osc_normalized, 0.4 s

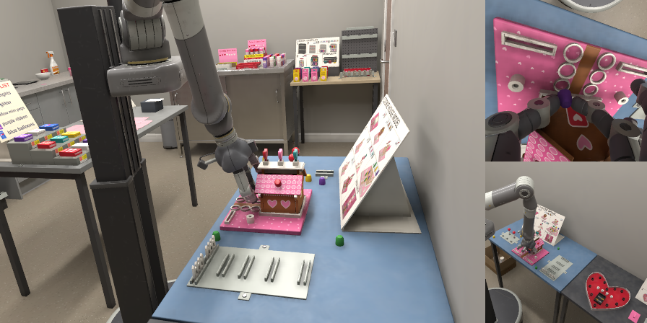R 357 -227 71, 29 15 -94, -2 99 16, 13, tips 0 -20 175, 30 94 176, 0 16 177, -30 95 176. Base. Camera 411 -1261 546, -6 94 -34, 100 4 -9

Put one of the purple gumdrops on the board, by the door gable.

[0.019, 0.001, -0.095, 0.000, 0.000, 0.000, 1.00, 0.000, 0.000, 0.000, 0.000, 0.000, 0.000, 0.000, 0.000, 0.000, 0.000, 0.000, 0.000, 0.000, 0.000, 0.000]
